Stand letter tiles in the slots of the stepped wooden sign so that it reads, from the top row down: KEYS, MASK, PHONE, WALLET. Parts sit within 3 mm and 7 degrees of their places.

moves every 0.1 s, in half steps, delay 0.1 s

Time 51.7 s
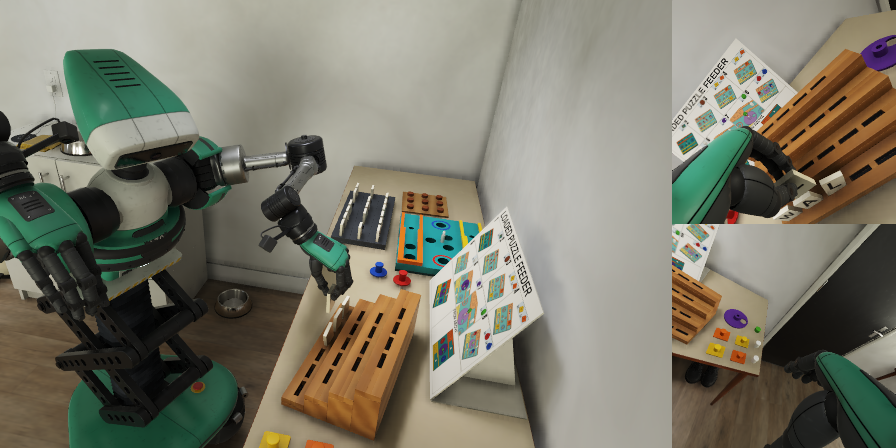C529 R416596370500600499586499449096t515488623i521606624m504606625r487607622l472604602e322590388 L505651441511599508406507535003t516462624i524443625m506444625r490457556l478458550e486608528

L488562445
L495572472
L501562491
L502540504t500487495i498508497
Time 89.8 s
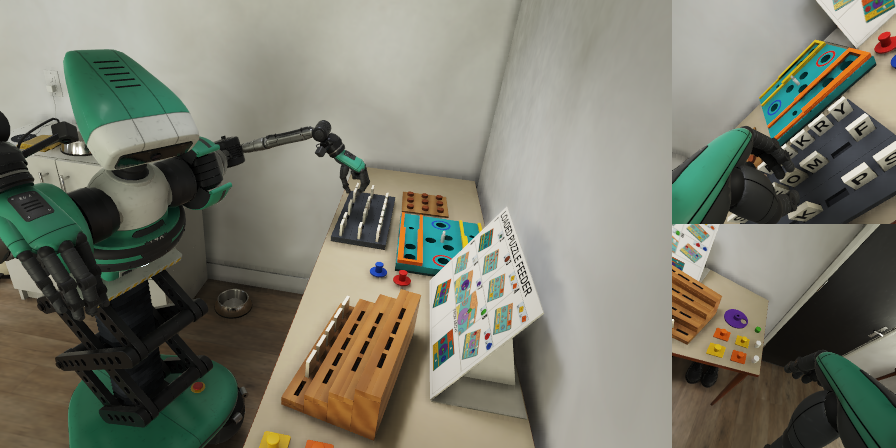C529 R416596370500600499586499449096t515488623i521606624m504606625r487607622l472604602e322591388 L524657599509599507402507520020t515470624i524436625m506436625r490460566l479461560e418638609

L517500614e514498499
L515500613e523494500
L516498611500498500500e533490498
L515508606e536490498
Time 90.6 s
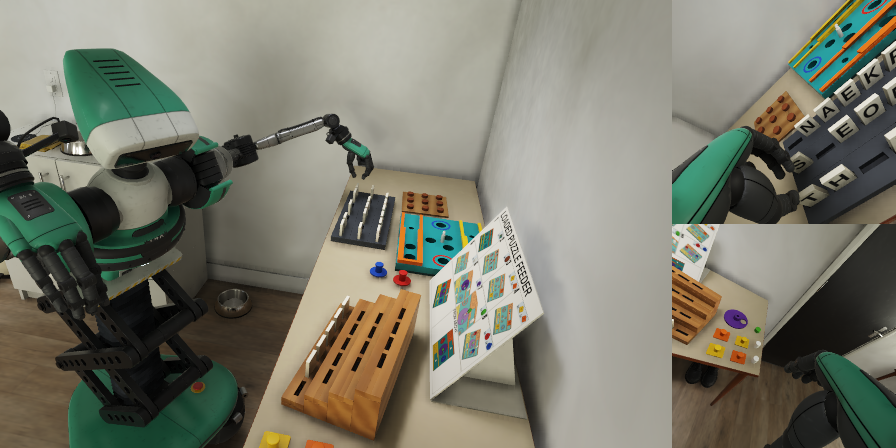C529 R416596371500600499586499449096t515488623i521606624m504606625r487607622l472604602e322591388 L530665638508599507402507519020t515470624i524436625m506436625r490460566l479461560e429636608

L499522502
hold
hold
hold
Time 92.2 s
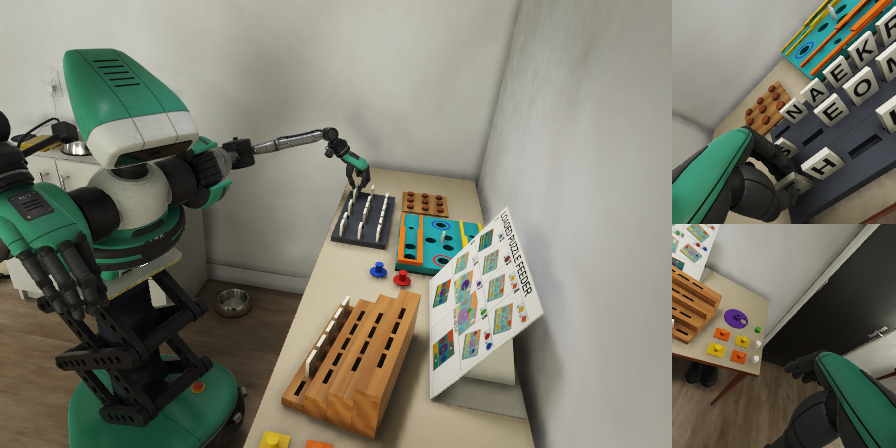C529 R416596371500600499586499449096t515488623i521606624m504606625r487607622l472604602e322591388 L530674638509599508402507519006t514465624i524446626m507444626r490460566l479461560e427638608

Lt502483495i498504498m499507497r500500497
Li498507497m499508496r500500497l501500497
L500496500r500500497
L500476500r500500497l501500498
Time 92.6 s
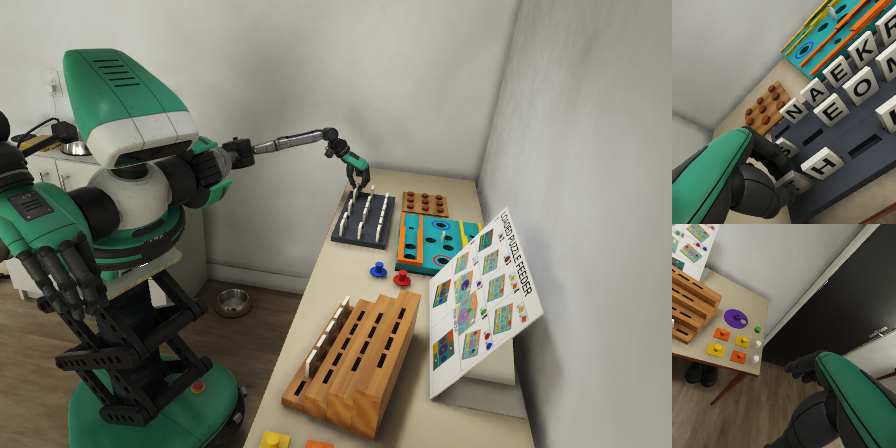C529 R416596370500600499586499449096t515488623i521606624m504606625r487607622l472604602e322591388 L529674638509599508402507518003t515463624i523444625m506444625r490460563l479461557e427638608

L501452498r500500497l500500498
L499422495502500501500
L497404485r500500497l500500498e515482502
L494414462
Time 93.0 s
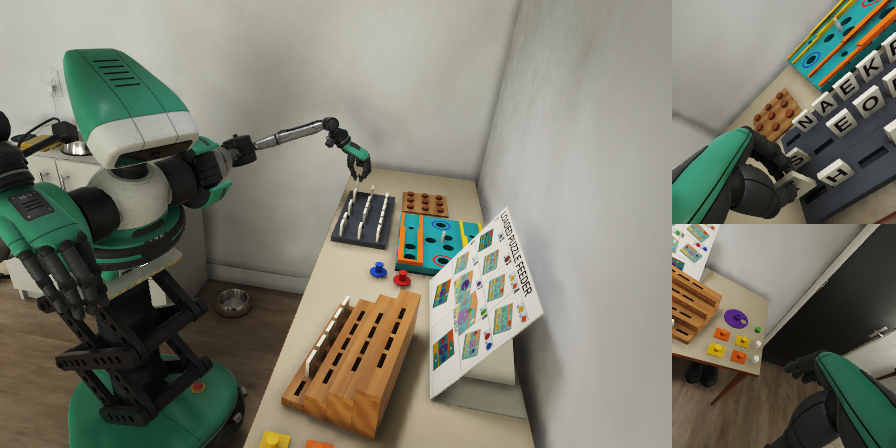C529 R416596371500600499586499449096t515488623i521606624m504606625r487607622l472604602e322591388 L529659637509599509402507519003t515463624i523444625m506444625r490460560l479460554e428635609

L491440435500502500500r500499498l500499498
L485468410
L481486397
L482494388r499499499l500499499e470512504
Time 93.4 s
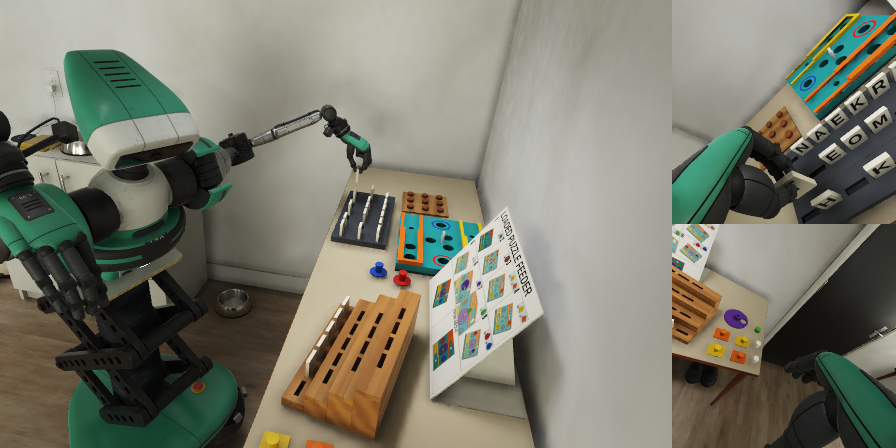C529 R416596371500600499586499449096t515488623i521606624m504606625r487607622l472604602e322591388 L527650619509599509402507519003t515463624i523444625m506444625r490459558l479459552e423635609

L481498385497502501500e478512501
L481498385497504501500e486508501
L481498385t501486495r500499499l500499499e493502500
L481498385e502500501
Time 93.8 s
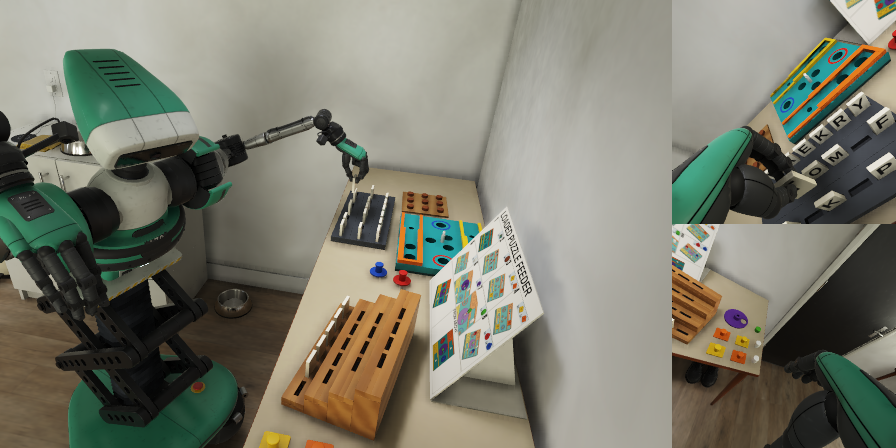C529 R416596371500600499586500449096t515488623i521606624m504606625r487607622l472604602e322591388 L523650595509599509402507520003t515463624i523445625m506444625r490458557l478458551e419637610

L481498385499504502500
L482496388
L482498388498504499500
L482498388498504499500e534490497
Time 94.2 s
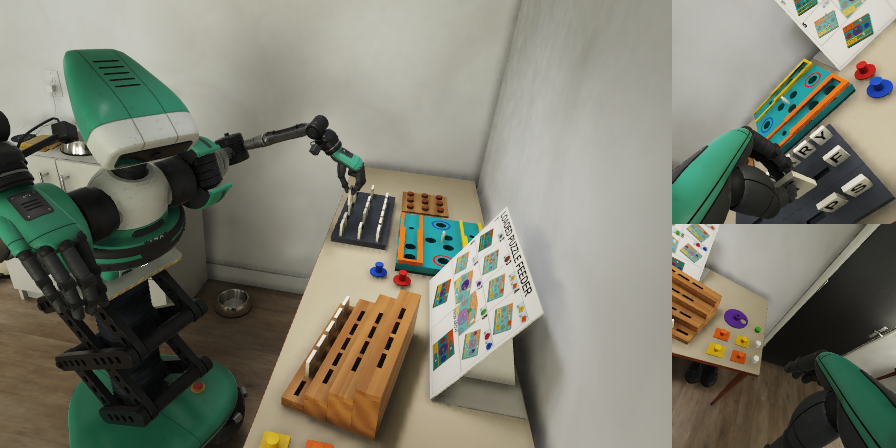C529 R416596371500600499586499449096t515488623i521606624m504606625r487607622l472604602e322591388 L519649571509599509403507522003t514463624i523445625m506444625r490458556l478458551e422634610

L482498388e544490496
L482498388499504502500e552484493
L480500387e562478489
L480500387500504500500e566476485
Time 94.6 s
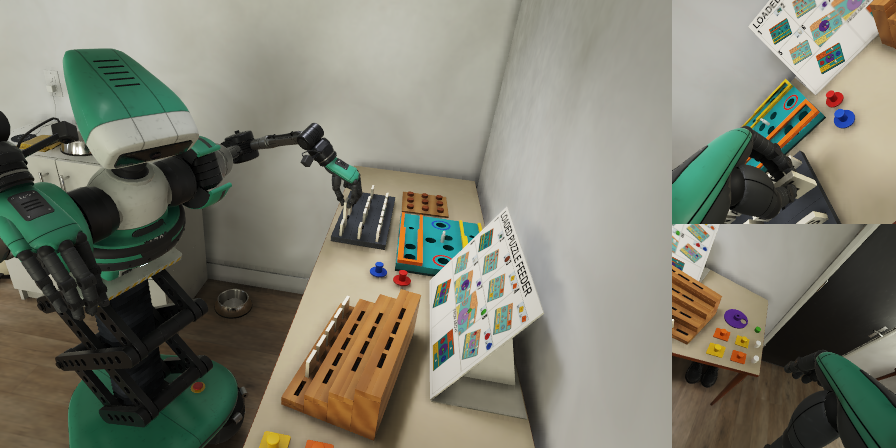C529 R416596371500600499586500449096t515488623i521606624m504606625r487607622l472604602e322591388 L515649547509599508403507524003t514463624i523445625m506444625r490458556l478458551e433631608

L482498388500504500500e578474478
L482500388500504500500
L482500388500506500500
L481500389
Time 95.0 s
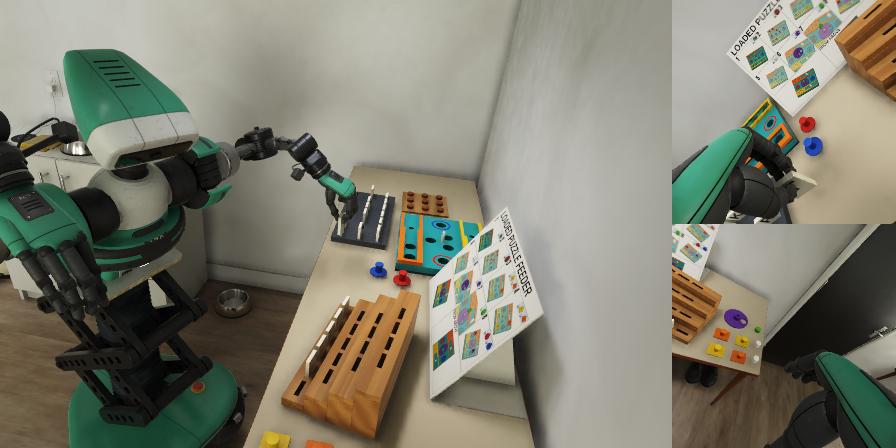C529 R416596371500600499586499449096t515488623i521606624m504606625r487607622l472604602e322591388 L511649523510599509404507528003t514463624i523445625m506444625r490458556l478458551e450625601

L482500388497504501500
L482500388498504499500
L482502388500504500500
L482502388500504500500e577468406
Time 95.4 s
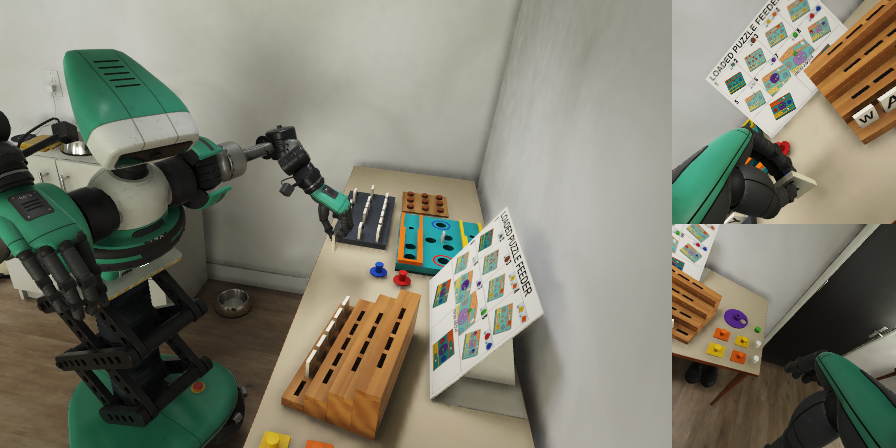C529 R416596371500600499586499449096t515488623i521606624m504606625r487607622l472604602e322591388 L508649499510599508405507530003t514463624i523445625m506444625r490458556l478458551e469619586

L482502388e567464400
L481502389500504500500
L481502389
L482502388498504499500
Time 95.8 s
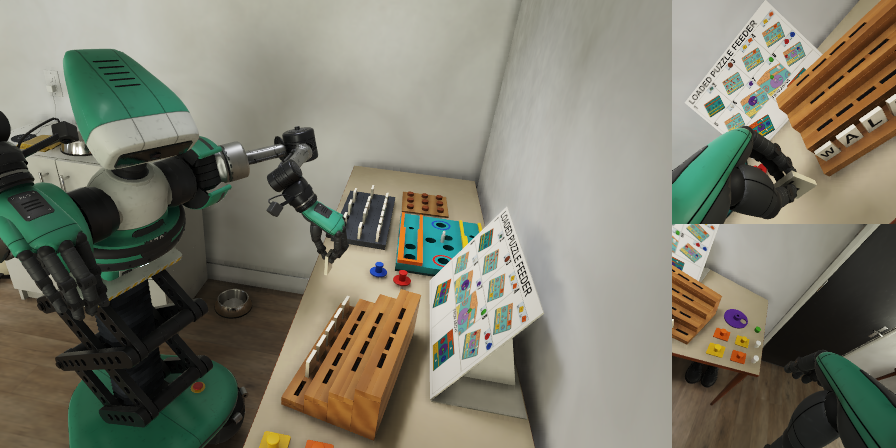C529 R416596370500600499586499449096t515488623i521606624m504606625r487607622l472604602e322591388 L504650475510599508406506532003t514463624i523445625m506444625r490458556l478458551e482613564

L482504388
L481504389498502499500e519484388
L481504389498502499500e509484389
L482504388498504499500e500490389
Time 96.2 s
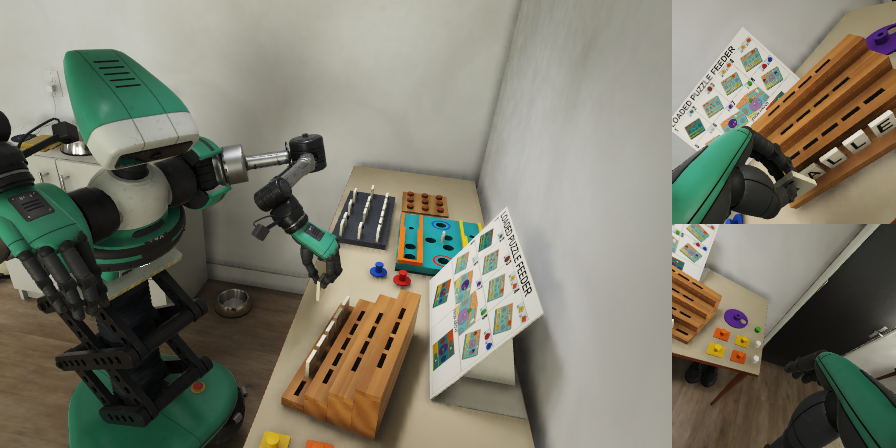C529 R416596370500600499586500449096t515488623i521606624m504606625r487607622l472604602e322591388 L500651451510599508406507534003t514463624i523445625m506444625r490458556l478458551e487610539

L482502388
L482504388t500486495i499506498r500499500
L484506389498502499500
L484506389e466498395
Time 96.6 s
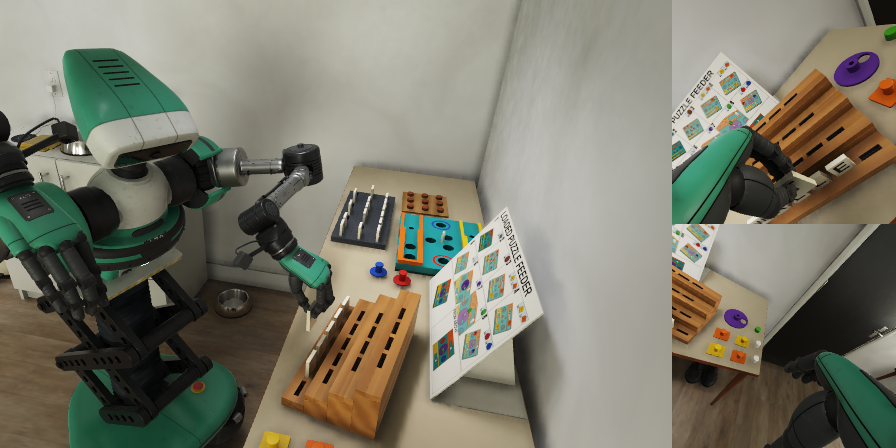C529 R416596370500600499586499449096t515488623i521606624m504606625r487607622l472604602e322591388 L496652426510599508407506535003t514462624i524444626m506444625r490457556l478458551e483610516

L484510396499502497500
L488534417
L492560442
L496570470
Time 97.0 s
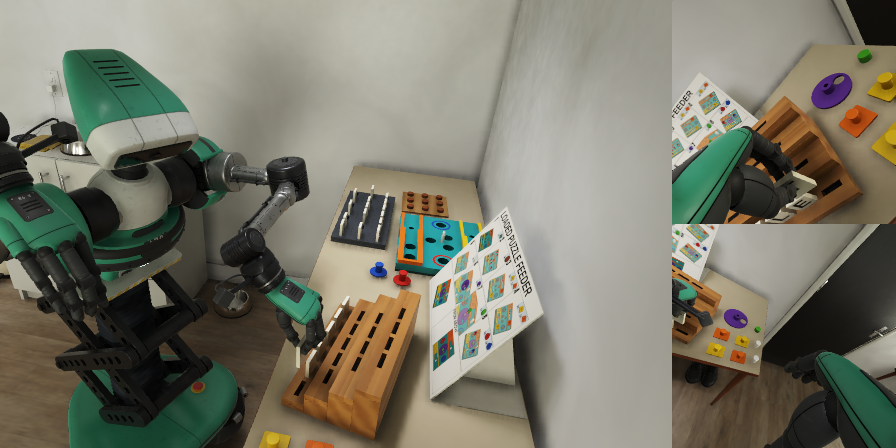C529 R416596370500600499586499449096t515488623i521606624m504606625r487607622l472604602e322591388 L493660408510599508407507536003t514462624i524444626m506444625r490457556l478458551e476613498

L502562489
L504538500
hold
L501500503
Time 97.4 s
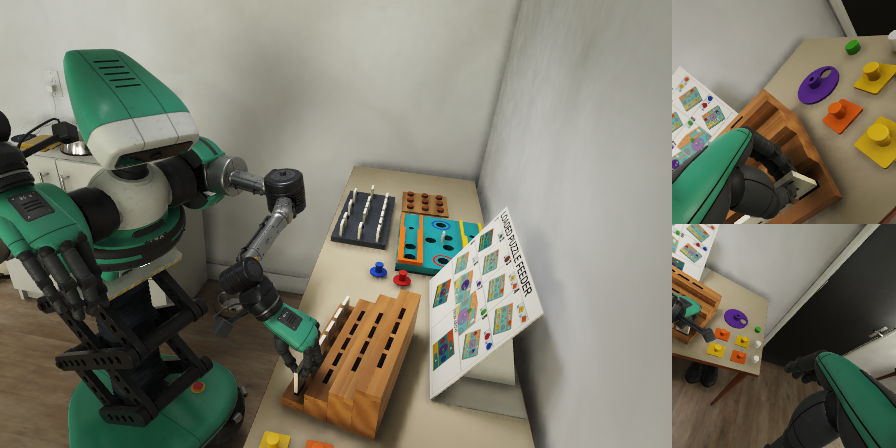C529 R416596370500600499586499449096t515488623i521606624m504606625r487607622l472604602e322591388 L493668407511599508407507536003t514462624i524444626m506444625r490457556l478458551e476618497

hold
hold
hold
L502500501499500502500
L503502502498500503500
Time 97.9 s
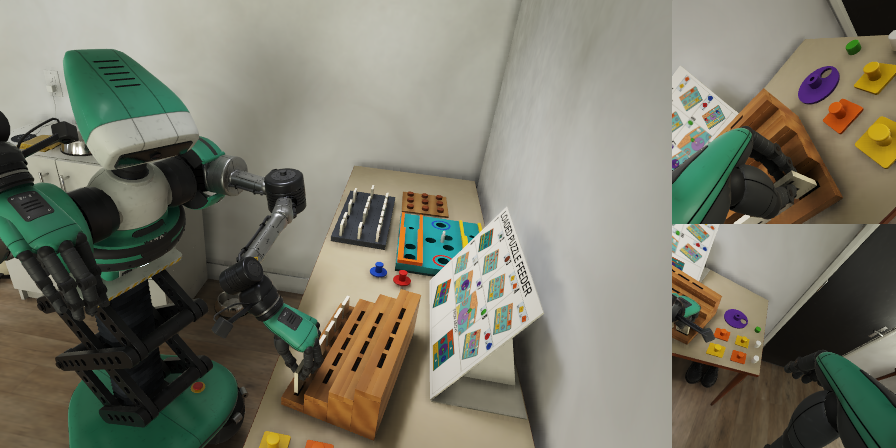C529 R416596370500600499586499449096t515488623i521606624m504606625r487607622l472604602e322591388 L493668407510599507407507536003t514462624i524444626m506444625r490457556l478458551e476618497

L502506501
L500510500
L500512500
L499514502e501500503
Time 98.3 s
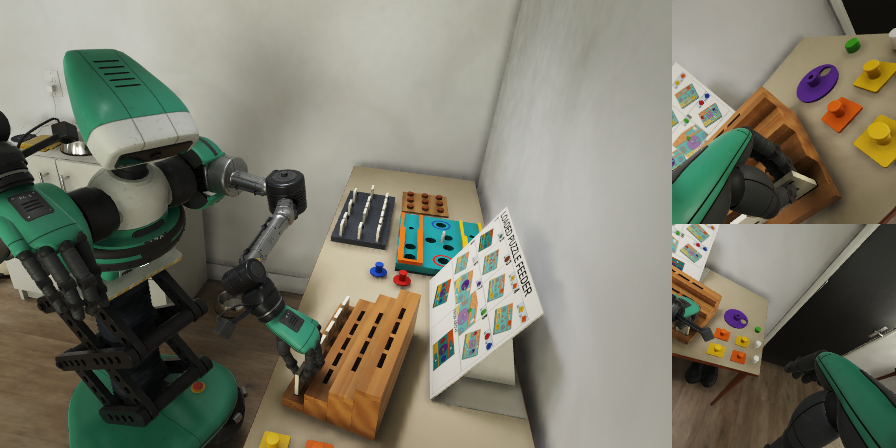C529 R416596370500600499586499449096t515488623i521606624m504606625r487607622l472604602e322591388 L493671407509599507407506536003t514462624i524444626m506444625r490457556l478458551e476619498

L499516502
L500514500
L500508500
hold
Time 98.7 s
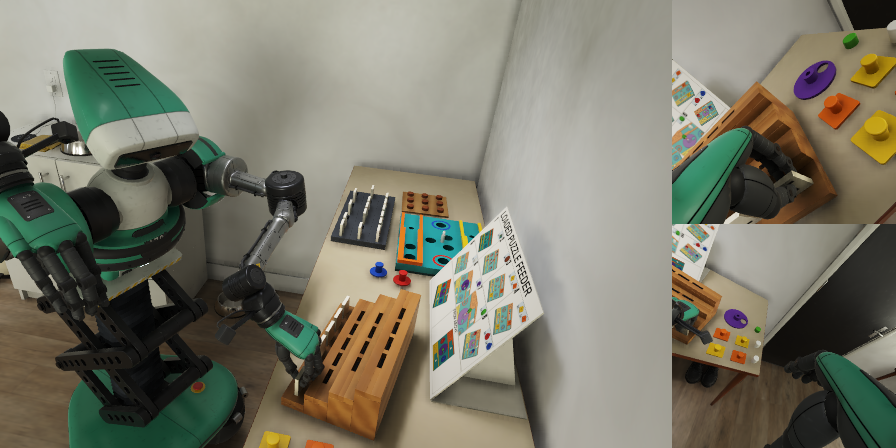C529 R416596370500600499586499449096t515488623i521606624m504606625r487607622l472604602e322591388 L493673407509599507407506536003t514462624i524444626m506444625r490457556l478458551e476620498

hold
Lt500493498i499503499m500504498
L497500501t499500500i500501500m500501500
Lt500501500i500499500m500499500
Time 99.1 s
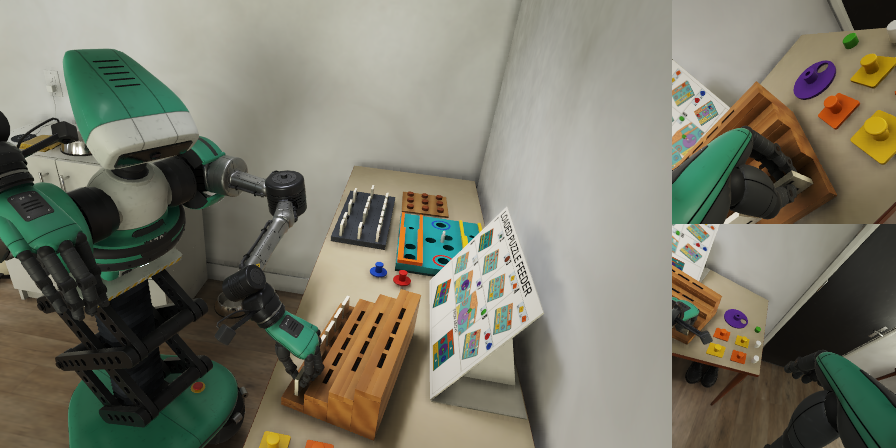C529 R416596370500600499586499449096t515488623i521606624m504606625r487607622l472604602e322591388 L493673407509599507407506536004t514463624i524444626m506444625r490457556l478458551e476620498

Lt500501500i500498500m500498500
Lt500501500i500497500m500497500
Lt500502500i500497500m500497500
Lt500503500
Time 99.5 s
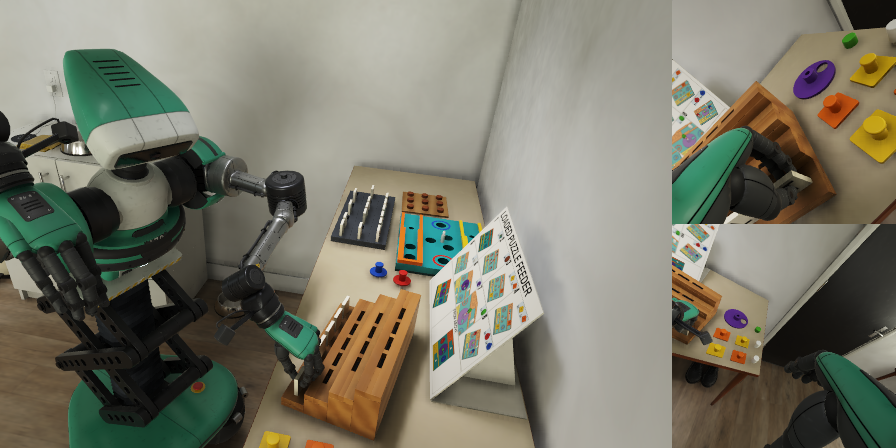C529 R416596370500600499586499449096t515488623i521606624m504606625r487607622l472604602e322591388 L493673407509599507407506536009t514465625i524441626m506441625r490457556l478458551e476620498

L500490500t500502500m500498500
L500472500m500498500
L503452511t501503500i500496500m500496500r500501502l500501502
L504442533t501504500m500496500r500503504
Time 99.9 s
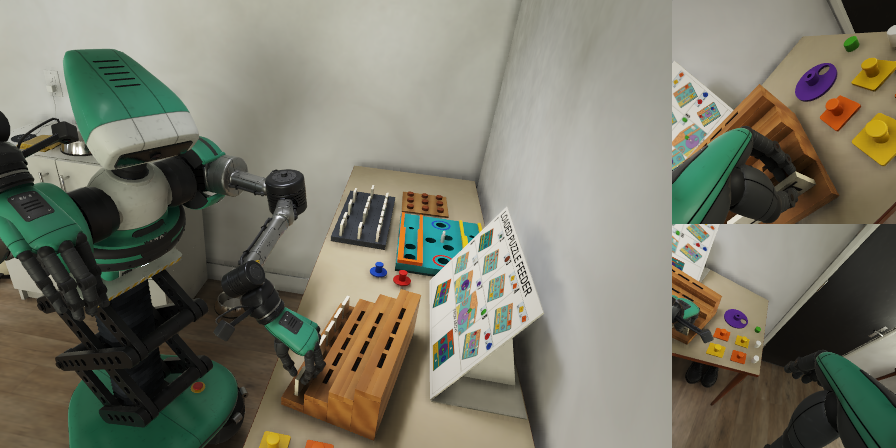C529 R416596370500600499586499449096t515488623i521606624m504606625r487607622l472604602e322591388 L493668408509599507407506536014t514468625i524439626m506438625r490457557l478458551e477617499

L509450561r500503505l501502505e527470557
L512470588r500501506l501503504e536478581
L515486606r500500504l501501505e538488598
L518494612501498503500r500499503l500501504e532496604
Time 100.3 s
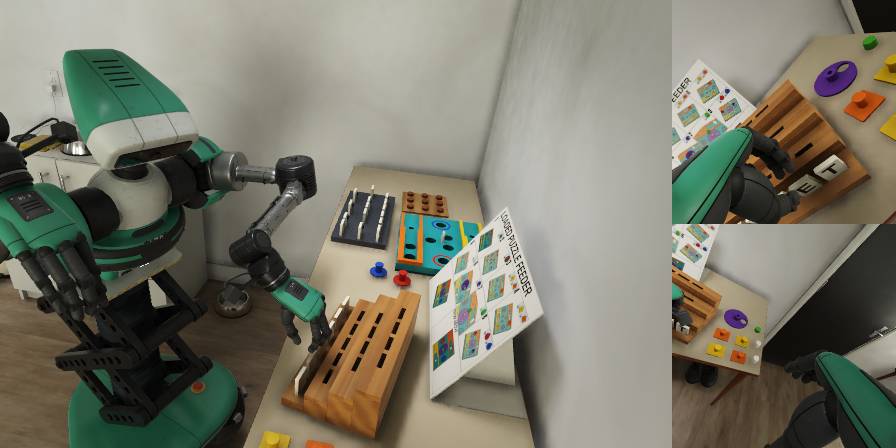C529 R416596370500600500586500449096t515488623i521606624m504606625r487607622l472604602e322591388 L495661424510599506407507536020t515471625i524436626m506435625r490460563l479461557e484613515

L517492614501496503500r500500502l500500502e523496608
L515492613r500500502l500500501e514498608
L515494613502496501500e506498610
L515496613
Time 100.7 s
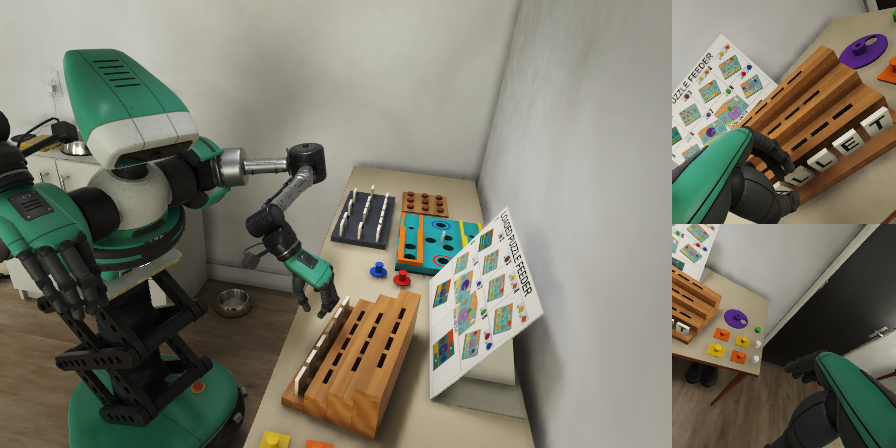C529 R416596370500600499586499449096t515488623i521606624m504606625r487607622l472604602e322591388 L499659448509599506406507534020t515471625i524436626m506435625r490460566l478461559e487612538

L515496613503496502500
L517494614502494501500
L517494614502494501500
L515496613502496501500
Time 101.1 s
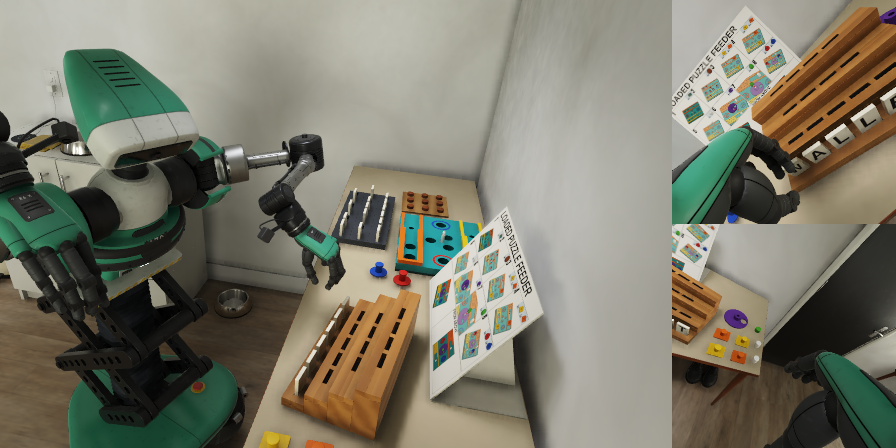C529 R416596370500600500586500449096t515488623i521606624m504606625r487607622l472604602e322591388 L503658472509599506405507530020t515471625i524436626m506435625r490460566l478461559e483615562

L515496613502496501500
L515496613502494501500
L516496611502494501500
L516496611
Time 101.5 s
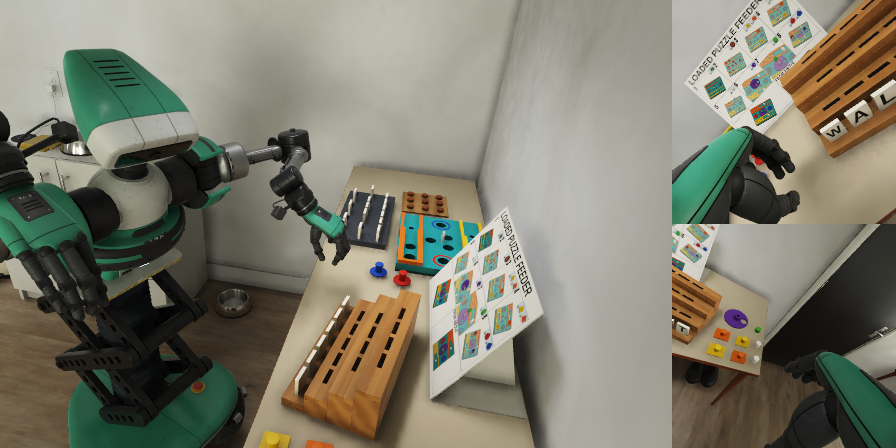C529 R416596370500600499586499449096t515488623i521606624m504606625r487607622l472604602e322591388 L506657496509599507404506527020t515471625i524436626m506435625r490460566l478461559e471620584

L516496611500496500500
L516496611500494500500
L516496611e407526564
L516496611503496499500e407530553
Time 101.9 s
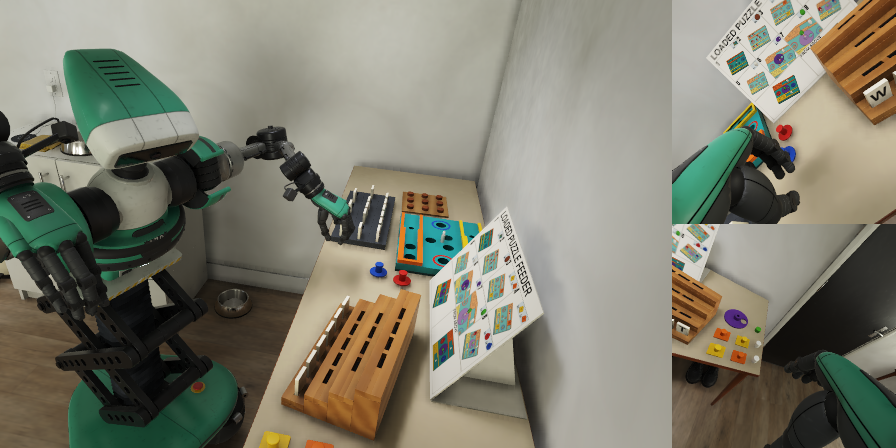C529 R416596371500600499586499449096t515488623i521606624m504606625r487607622l472604602e322591388 L509657520509599507403506524020t515471625i524436626m506435625r490460566l478461559e451625601

L515498610501494498500e407532541
L517498610e410528531
L516500611500496500500e415526523
L516498611e425524514
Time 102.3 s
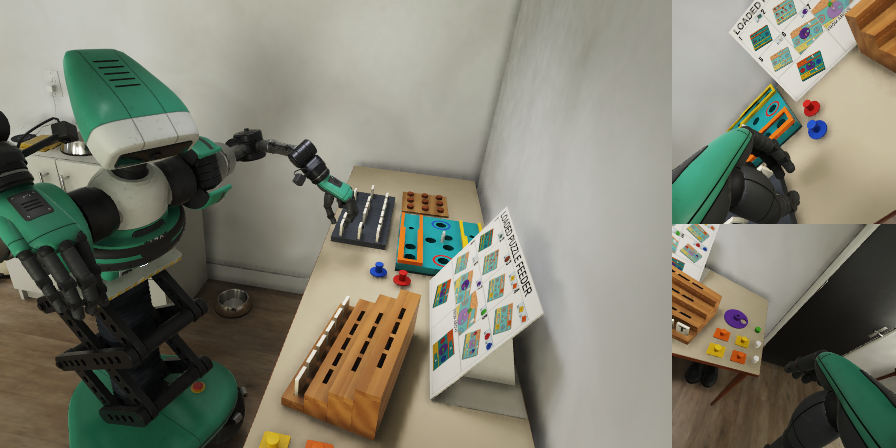C529 R416596371500600499586499449096t515488623i521606624m504606625r487607622l472604602e322591388 L513656544509599508403507521020t515471625i524436626m506435625r490460566l478461559e432631608

L516498611502496501500e434524510
L516498611
L515506606
L513520593
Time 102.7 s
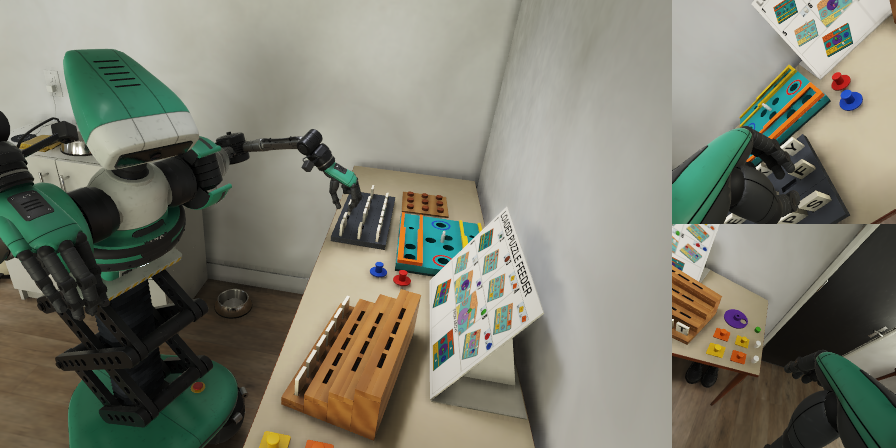C529 R416596371500600499586499449096t515488623i521606624m504606625r487607622l472604602e322591388 L516657567508599508402506520020t515471625i524436626m506435625r490460566l478461559e419635610

L511534569e468514500
L507548536e478514499
L502546513
L501524503
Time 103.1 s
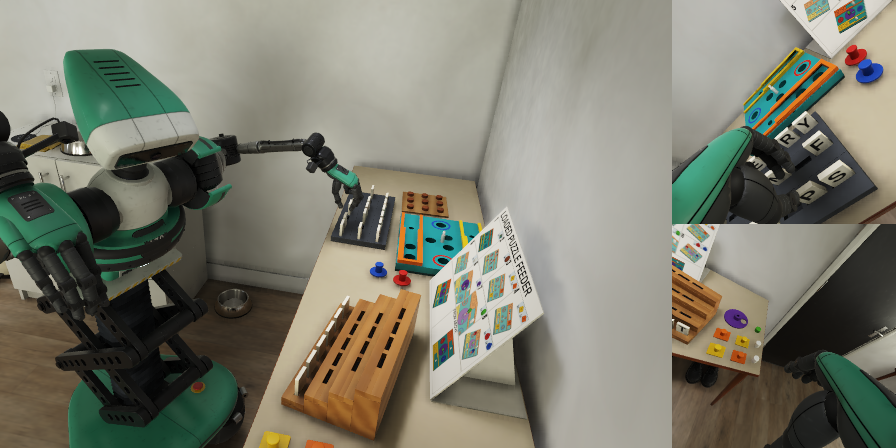C529 R416596371500600499586500449096t515488623i521606624m504606625r487607622l472604602e322591388 L517665577508599509402506520020t515471625i524436626m506435625r490460566l478461559e414637610

hold
hold
hold
L499514502498498499500
L498528503499496497500t500496500i500504500m500503500
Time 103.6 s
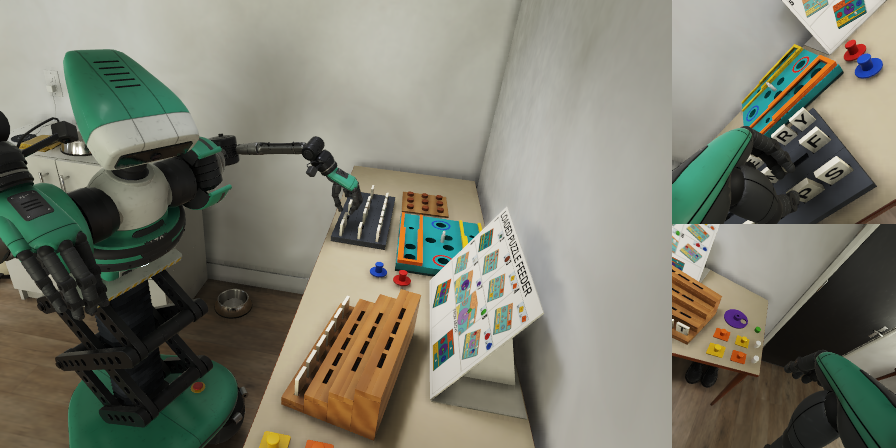C529 R416596370500600499586499449096t515488623i521606624m504606625r487607622l472604602e322591388 L518666577508599509402507520020t515471625i524436626m506435625r490460566l478461559e413637610

L498532503t500494500i500506500m500505500
L500528500i500506500m500505500
L500522500t500495500i500507500m500505500
L500512500t500495500i500507500m500505500
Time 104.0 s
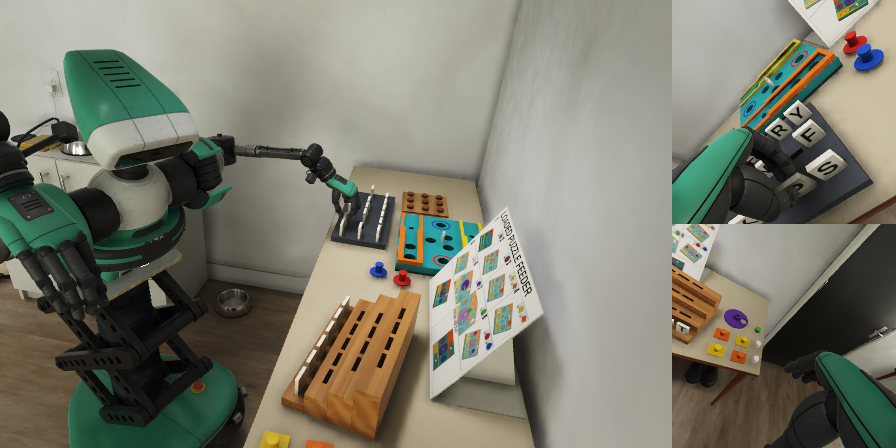C529 R416596371500600499586499449096t515488623i521606624m504606625r487607622l472604602e322591388 L517673577509599509402507518009t515465625i524442626m506440625r490460566l478461559e412637610

Lt500495500i500507500m500505500
Lt500500499i500502499
Lt501493498i499505498m500502499
Lt502486495i498507497m500504497r500500497l501500498
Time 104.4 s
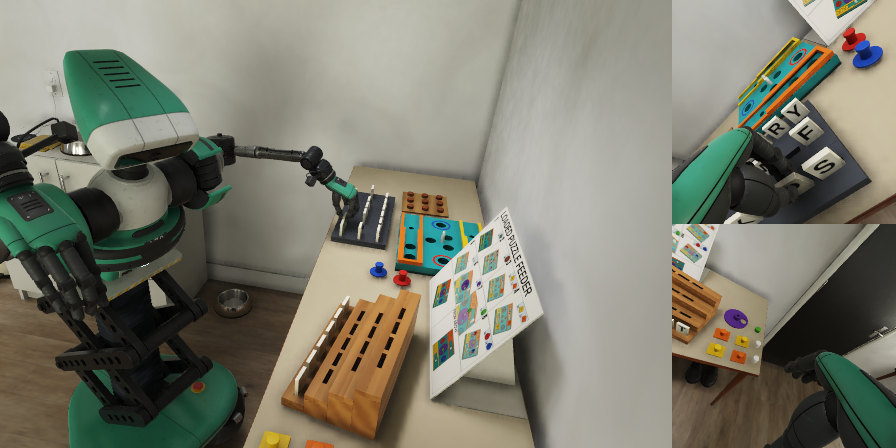C529 R416596370500600499586499449096t515488623i521606624m504606625r487607622l472604602e322591388 L517674577509599509402508518005t514465625i525446626m506444626r490460566l478461559e412637610

Lt502482494i498508497m500505497
Li497509497r500500497l501499497
Lm499506497r500500497
Lt502485495r500500497l500500498
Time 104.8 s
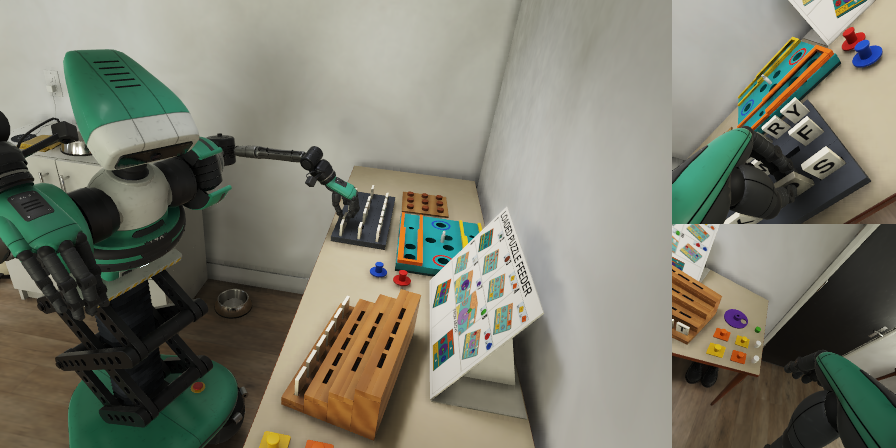C529 R416596370500600499586499449096t515488623i521606624m504606625r487607622l472604602e322591388 L517674577509599509402508518003t514463624i524446626m506444625r490460562l479460556e412637610

L500496500r500500497l500500498
L500480500e503508499
L500456500r500499497l500499498
L500426496
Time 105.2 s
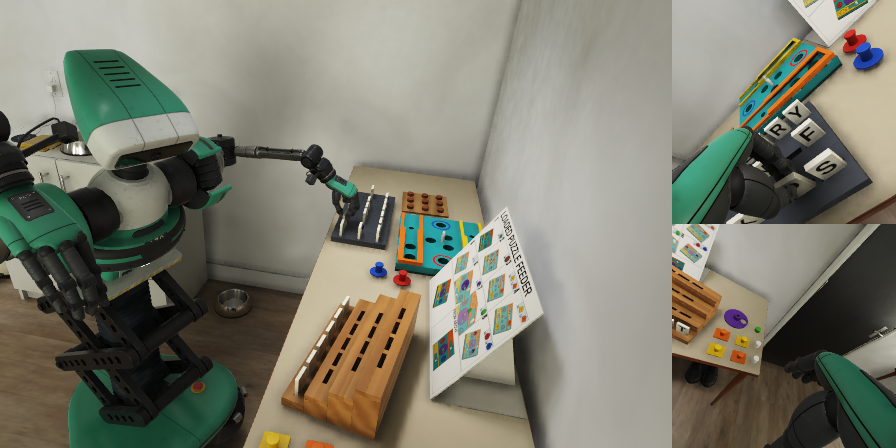C529 R416596371500600499586499449096t515488623i521606624m504606625r487607622l472604602e322591388 L517669577509599508402508518003t514463624i524446626m506444625r490459559l479460554e412637609

L501410487r500499498l500499498
L502424460e544490500
L504448433499502502500r499499498l500499498
L506470411
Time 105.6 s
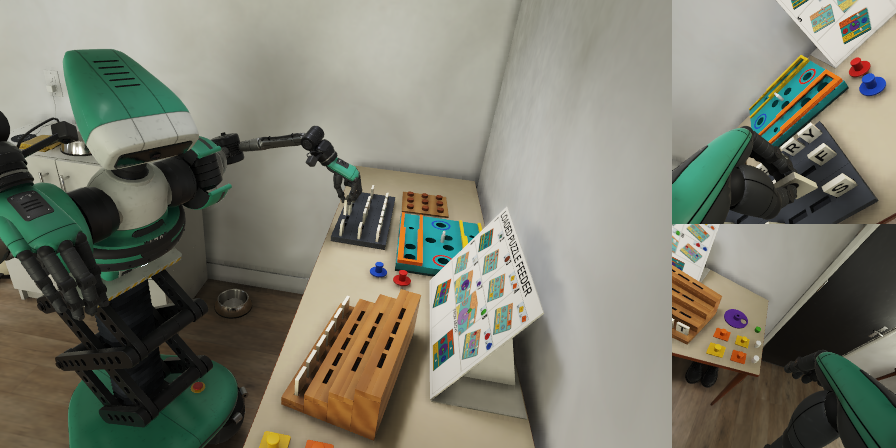C529 R416596370500600499586500449096t515488623i521606624m504606625r487607622l472604602e322591388 L518654569509599508402508518003t514463624i524446626m506444625r490458557l478459552e420635610

L506484397500504500500
L507492393500506500500
L505494392500506500500
L507492393500504500500
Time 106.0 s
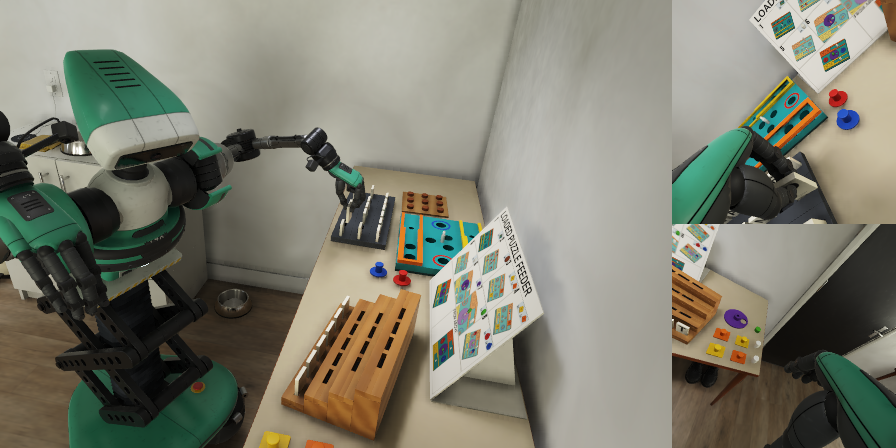C529 R416596371500600499586499449096t515488623i521606624m504606625r487607622l472604602e322591388 L519652547509599508403507521003t514463624i524446626m506444625r490458556l478458551e435629608

L506492390500506500500
L507494393500506500500
L505494392500506500500
L507494393498508499500
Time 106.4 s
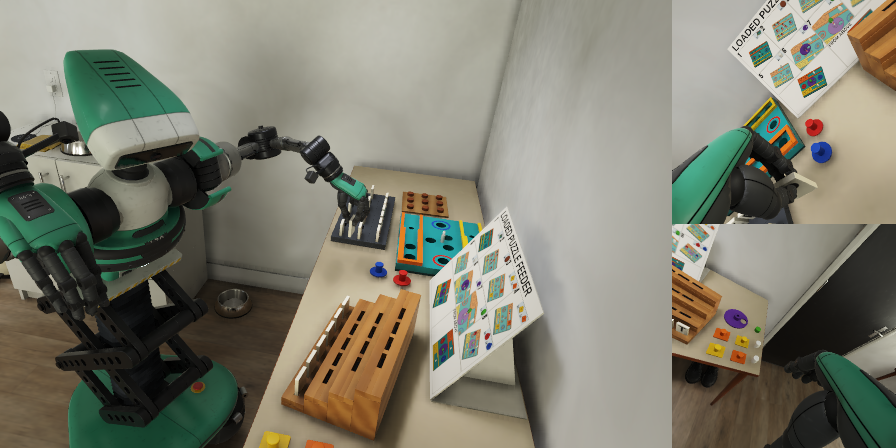C529 R416596371500600499586499449096t515488623i521606624m504606625r487607622l472604602e322591388 L521650524509599508404507525003t514463624i524446626m506444625r490458556l478458551e454624600

L507494393498508499500
L505496392500506500500e578474434
L505496392500506500500e572470424
L507496393498506499500e563472423
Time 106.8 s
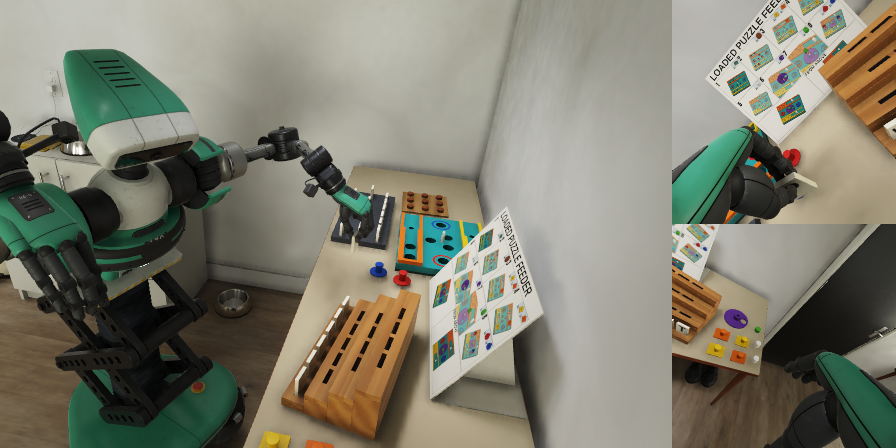C529 R416596371500600499586499449096t515488623i521606624m504606625r487607622l472604602e322590388 L522649500510599507405507530003t514463624i524446626m506444625r490458556l478458551e470618585

L507498393498506499500e558478416
L508496391498506499500e552480410
L507496393
L504498394501504498500
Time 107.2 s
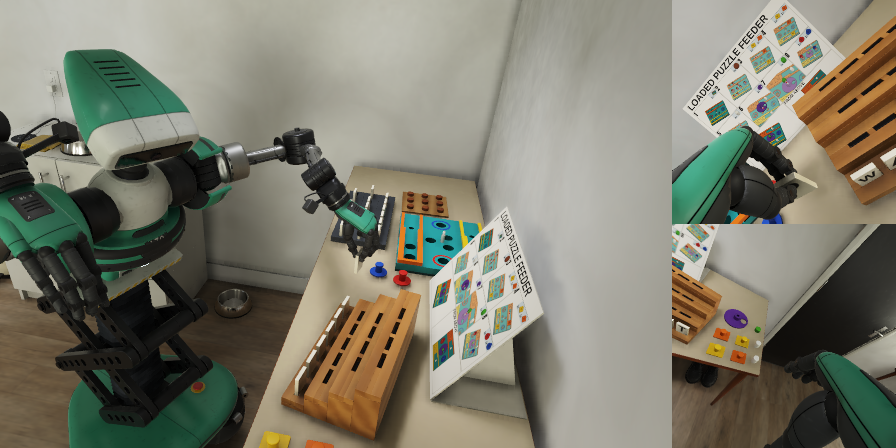C529 R416596370500600499586499449096t515488623i521606624m504606625r487607622l472604602e322591388 L524649477509599506406507534003t514463624i524446626m506444625r490458556l478458551e482614566

L506500395
L506514406498502499500
L504530426e513502438
L503544458498502499500e507506465
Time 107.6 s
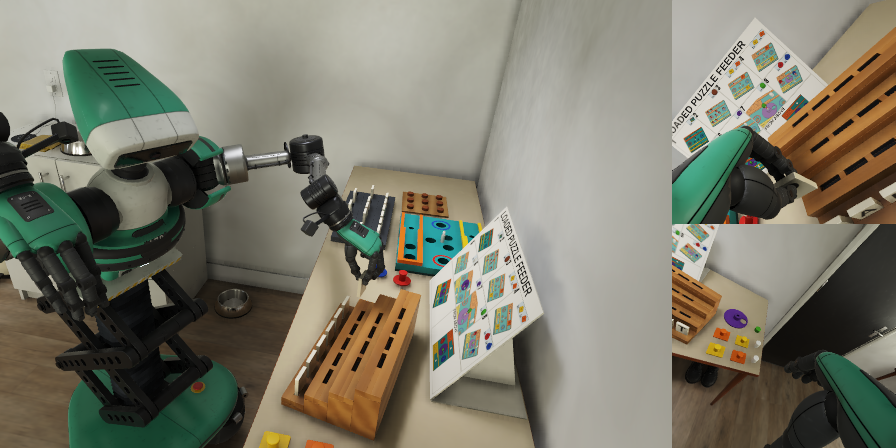C529 R416596370500600499586500449096t515488623i521606624m504606625r487607622l472604602e322591388 L525652457510599507407507535003t514463624i524446626m506444625r490458556l478458551e487613548

L501548482
L501534498
hold
hold
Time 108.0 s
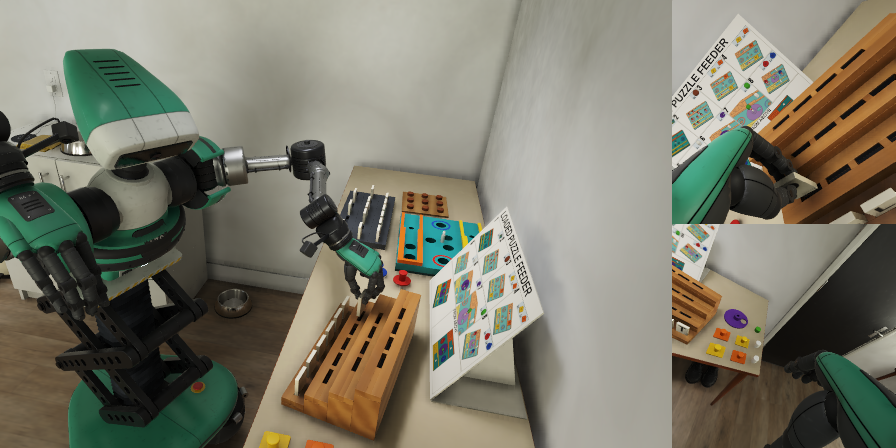C529 R416596371500600499586499449096t515488623i521606624m504606625r487607622l472604602e322591388 L525659455510599506407507536003t514463624i524446626m506444625r490458556l478458551e487615546

hold
hold
hold
L499500502
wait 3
L500502500497494501500
L502506501497490501500
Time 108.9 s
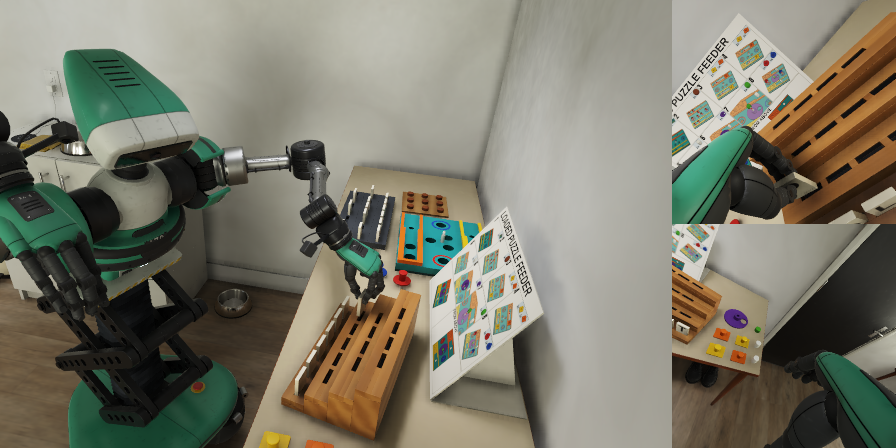C529 R416596370500600499586499449096t515488623i521606624m504606625r487607622l472604602e322591388 L525659455510599506407507535003t514463624i524446626m506444625r490458556l478458551e487615546

L502508501497490501500
L502508501497492501500
L499504502497494501500
hold
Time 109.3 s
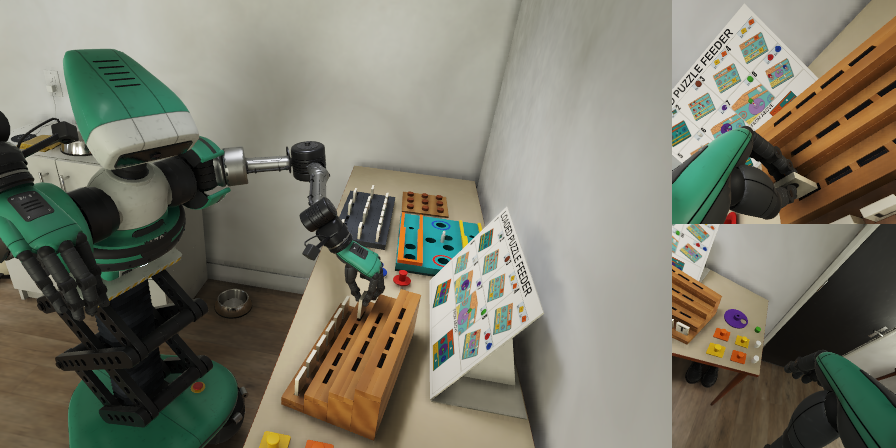C529 R416596370500600499586499449096t515488623i521606624m504606625r487607622l472604602e322591388 L525661455509599504404507529003t514463624i524446626m506444625r490458556l478458551e487616545

hold
hold
L500504500
L501510498498500499500
L500514500
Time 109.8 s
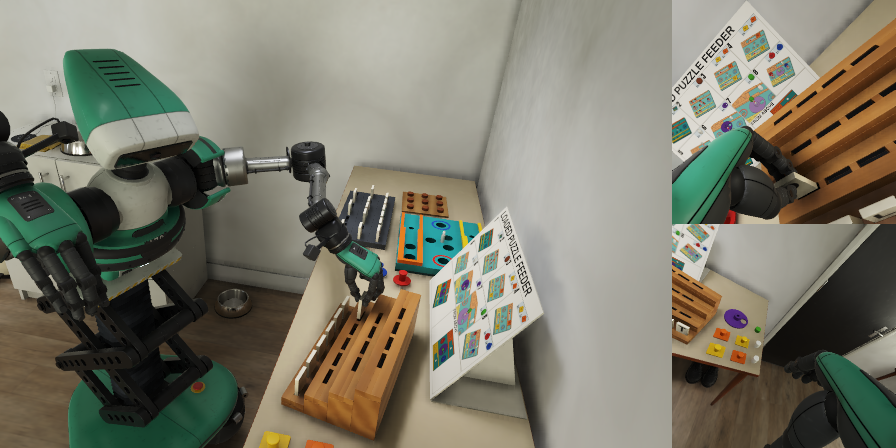C529 R416596370500600499586499449096t515488623i521606624m504606625r487607622l472604602e322591388 L525661455509600504404507528003t514463624i524446626m506444625r490458556l478458551e487617545

L500514500
L500514500
L500514500
L499510502
